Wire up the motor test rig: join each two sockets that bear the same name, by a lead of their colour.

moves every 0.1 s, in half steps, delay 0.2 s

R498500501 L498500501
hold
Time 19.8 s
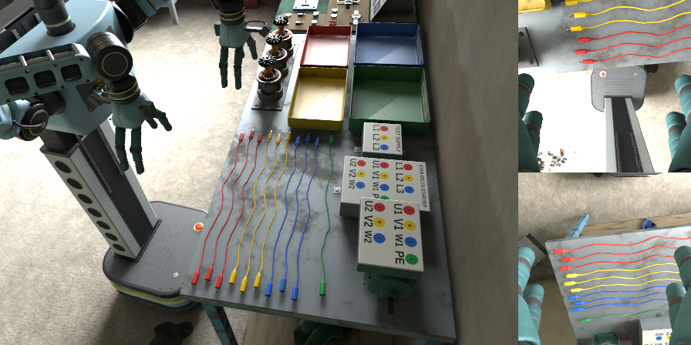C548 R422647405499600500532501595112t519434631i519566631m481566631r481434631e355585369 L472647471500600500468500405112t519566631i519434631m481434631r481566631e451603544

hold
hold
R497498503
L497498503
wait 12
Rt500501500i500499500m500499500r500501500 Lt500499500i500501500m500501500r500499500
Rt500512500i500488500m500488500r500512500 Lt500488500i500512500m500512500r500488500
hold
Rt500511500i500489500m500489500r500511500 Lt500489500i500511500m500511500r500489500
Rt500511499i500490499m500490499r500510499 Lt500489500i500511500m500511500r500489500
Rt500511497i500490499m500490499r500510499 Lt500489497i500511499m500511499r500489499
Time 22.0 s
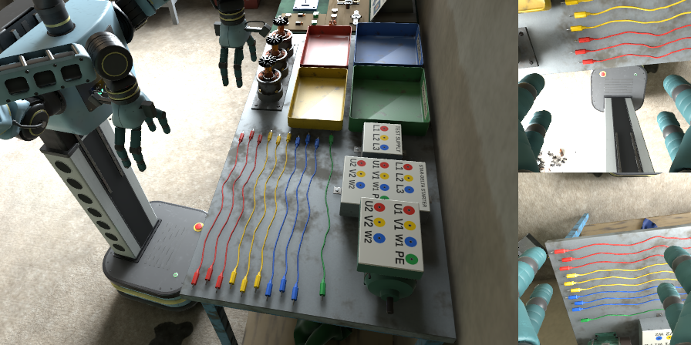C548 R422647405499600500532501595094t519445631i519556632m481556632r481444632e355585369 L472647471500600500468500405095t519555631i519444631m481444631r481556631e451603544

Rt500511492i500489495m500489495r500511495 Lt500489493i500511495m500511495r500489495
Rt500517483i500488487m500488487r500512487 Lt500486485i500511488m500511488r500489488
Rt500515484i500483483m500483483r500517483 Lt500485483i500517482m500517482r500483482
Rt500512488i500486485m500486485r500514485 Lt500488487i500514485m500514485r500486485
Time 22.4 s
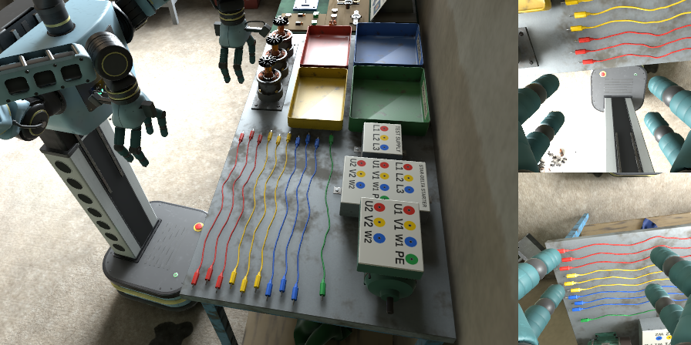C548 R422647405499600500532501595063t519462623i519541627m481541627r481459627e355585369 L472647471500600500468500405064t519539624i519458627m481458627r481542627e451603544

Rt500508493i500489489m500489489r500511489 Lt500491491i500511488m500511488r500489488
Rt500508496i500492493m500492493r500508493 Lt500491496i500508493m500508493r500491493
Rt500508498i500492496m500492496r500508496 Lt500491498i500508496m500508496r500492496
Rt500504499i500492498m500492498r500508498 Lt500496499i500508498m500508498r500492498
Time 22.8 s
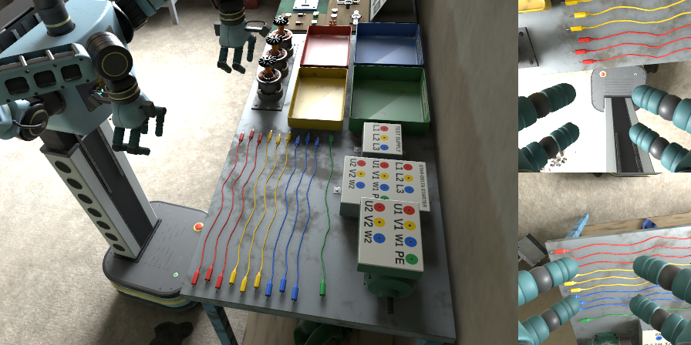C548 R422647405499600500532501595035t519475611i519527612m481527612r481473612e355585369 L472647471500600500468500405037t519526610i519473612m481473612r481527612e451603544

Rt500505498i500496497m500496497r500504497 Lt500495498i500504497m500504497r500496497
Rt500510494i500489492m500489492r500511492 Lt500490494i500512492m500512492r500488492
Rt500503498i500495497m500495497r500505497 Lt500497498i500505497m500505497r500495497
Rt500497502i500500502m500500502r500500502 Lt500495497i500511495m500511495r500490495
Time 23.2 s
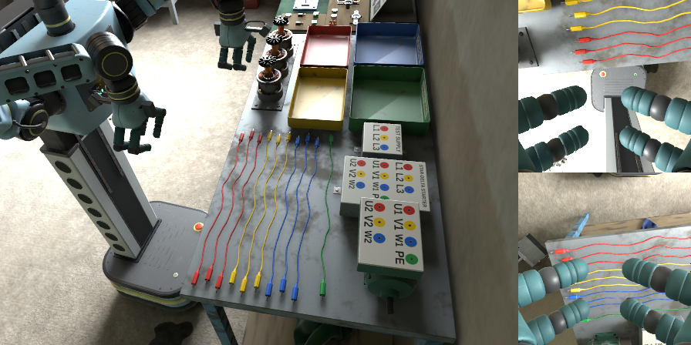C548 R422647405499600500532501595021t519483608i519519609m481519609r481481609e355585369 L472647471500600500468500405021t519518608i519480608m481480608r481519608e451603544

Rt500495503 Lt500505503i500496504m500496504r500504504
Lt500504503
hold
Li500497502m500497502
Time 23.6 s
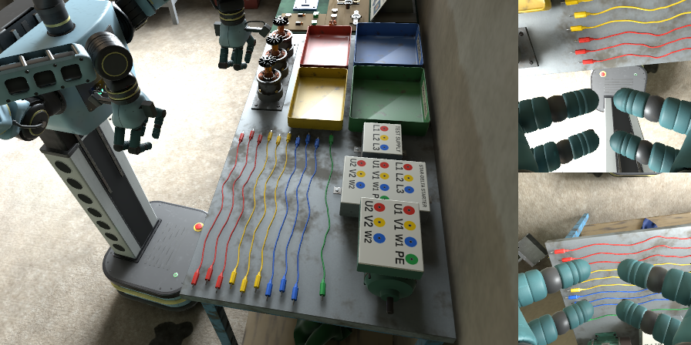C548 R422647405499600500532501595019t519482609i519517609m481517609r481483609e355585369 L472647471500600500468500405015t519516608i519485607m481485607r481515607e451603544

hold
hold
hold
R497498503 L497498503
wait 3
R497498503 L497498503
R498488501e503490500 L497488503e502490499
R498472501e503472500 L497472503e502472499
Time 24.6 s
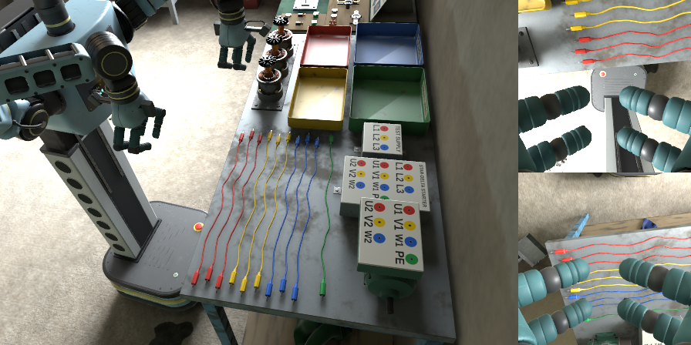C548 R422646405499600500532501595019t519482609i519518609m481518609r481482609e355585369 L472647472500600500468500405019t519518609i519482609m481482609r481518609e451603544

R498452501e501456502 L498452501e500456497
R496438501e500448503 L498438501e499448496
R496438501e500448503 L497440500e499448496
R498444501e501450502 L496444501e500450497
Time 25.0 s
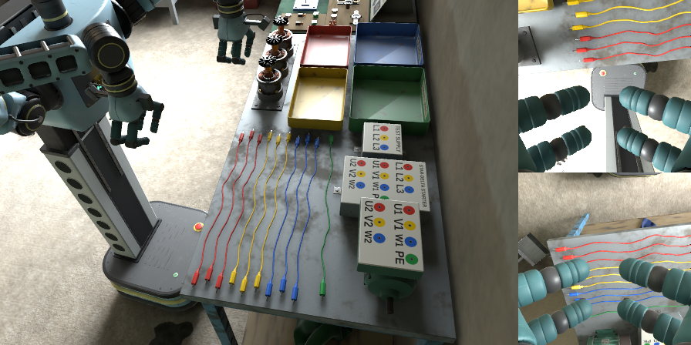C548 R422640405499600500532501595019t519482609i519518609m481518609r481482609e354579370 L472640472500600500468500405019t519518609i519482609m481482609r481518609e451597544

R498452501e503450500 L498450501e502452499
R498456501e504450499 L498454501e502452499
R498464501e506454498 L498464501e503456500
hold
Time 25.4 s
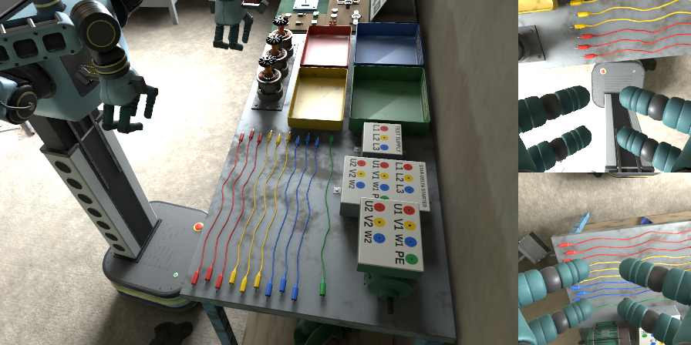C548 R422631405499600500532501595019t519482609i519518609m481518609r481482609e354572370 L472632472500600500468500405019t519518609i519482609m481482609r481518609e451591544

hold
hold
hold
hold
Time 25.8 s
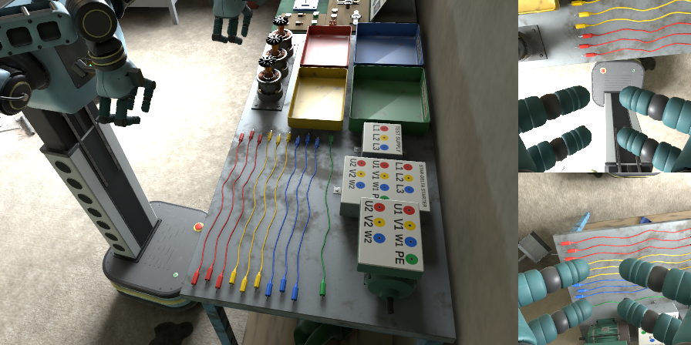C548 R422628405499600500532501595019t519482609i519518609m481518609r481482609e355566369 L471629471500600500468500405019t519518609i519482609m481482609r481518609e451585544

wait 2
L495504497497500503500
L485514486491500508500
L471528470482500519500
L454540453473498529500
L438548438463494540500
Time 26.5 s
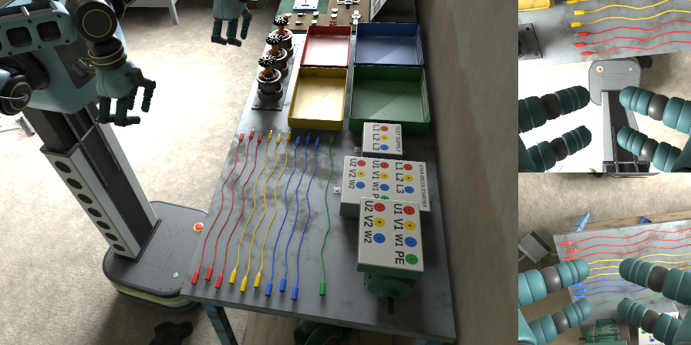C548 R422628405499600500532501595019t519482609i519518609m481518609r481482609e355566369 L470630470497600498468497405019t519518609i519482609m481482609r481518609e451586544

L421548425454488551500
L406542414446482563500
L400526410441472575500
L401508408439462588500
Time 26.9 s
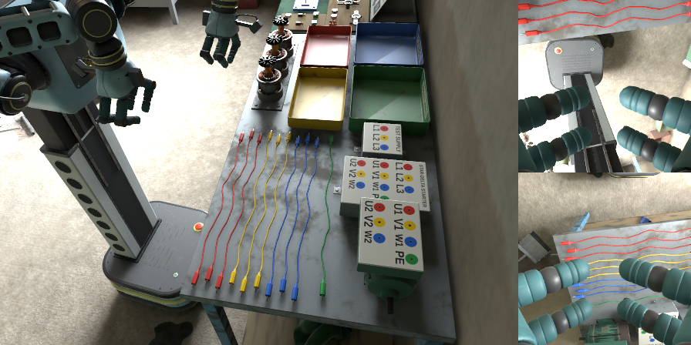C548 R422628405499600500532501595019t519482609i519518609m481518609r481482609e355566369 L459638458474593475476469408019t519518609i519482609m481482609r481518609e454594545

L417486411441450600500
L442468418444438610500
L479460431451426620500e478630538
L522466449462416629500e463634546
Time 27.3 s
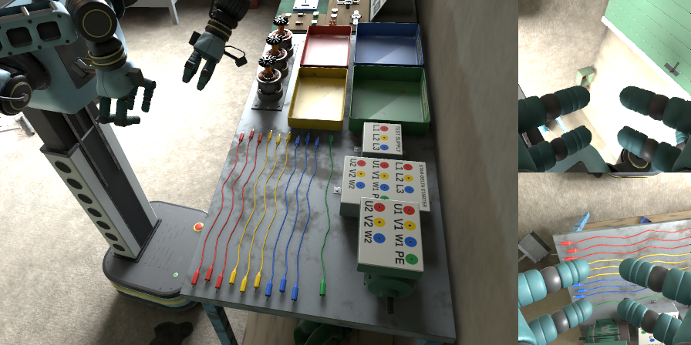C548 R422628405499600500532501595019t519482609i519518609m481518609r481482609e354566369 L442639440445556438521438425019t519518609i519482609m481482609r481518609e456610549

L566490472473408636500
L601526500485400641500
L623576528499396647500
L631628558512394654500
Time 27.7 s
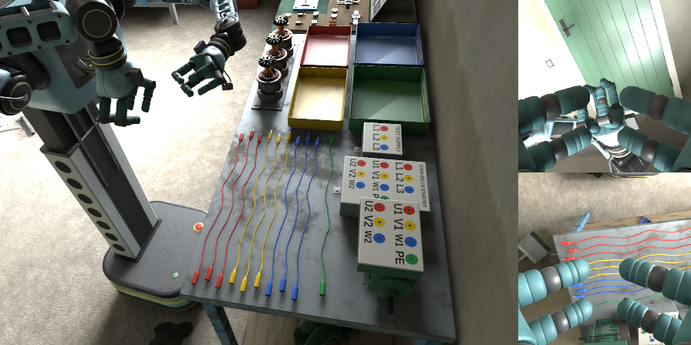C548 R422628405499600500532500595019t519482609i519518609m481518609r481482609e355566369 L450633431471497404594478473019t519518609i519482609m481482609r481518609e448636558

L620670589522392662500
L594694614527392662500
L558702636530394659500e419546547
L516694648531398651500e428534539
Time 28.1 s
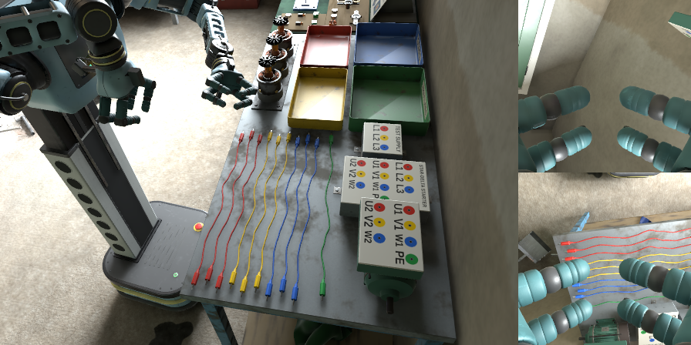C548 R422628405499600500532500595019t519482609i519518609m481518609r481482609e355566369 L470654441528504404580554526019t519518609i519482609m481482609r481518609e437648566

L477678656532402640500e437524534
L441656658534404627500e444518530
L415630654538410613500e450512525
L397604649540418600500e456508523
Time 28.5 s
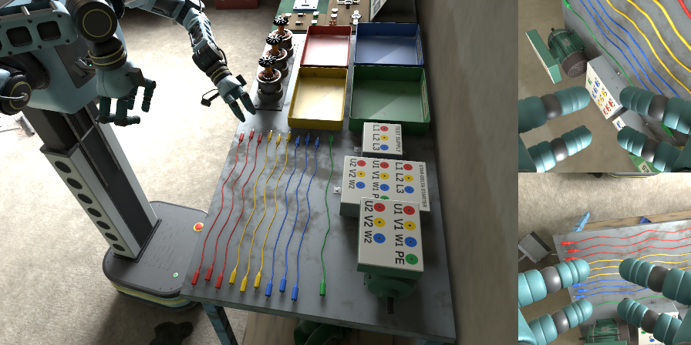C548 R422628405499600500532501595019t519482609i519518609m481518609r481482609e355566369 L474687466551557435486579559019t519518609i519482609m481482609r481518609e424654574

L389576637541428586500e460506519
L390554626542436572500e466506516
L396532609541448559500e472504511
L409518593536458548500e478502508
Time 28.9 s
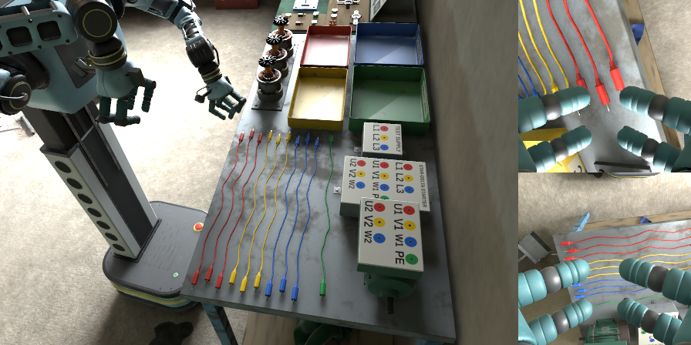C548 R422628405499600500532501595019t519482609i519518609m481518609r481482609e355566369 L456705492528592471423539550019t519518609i519482609m481482609r481518609e415655579

L426508573530468537500e483502505
L447502555524476527500e489502502
L467500535517486517500
hold
